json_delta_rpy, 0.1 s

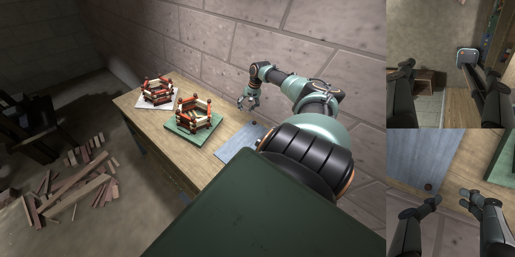R 347 -726 994, 0 1 -100, 88 47 0, 32, tips 0 -25 145, 12 24 147, -12 24 147. L 380 351 1342, 0 0 -100, 0 -100 0, 126, tips 0 75 145, 12 -74 147, -12 -74 147. Base. Head -45 50. Camera 106 -56 1583, 45 -45 -77, -71 -71 0

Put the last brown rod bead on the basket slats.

{"right": {"position": {"x": -15.0, "y": -9.7, "z": -14.9}}}
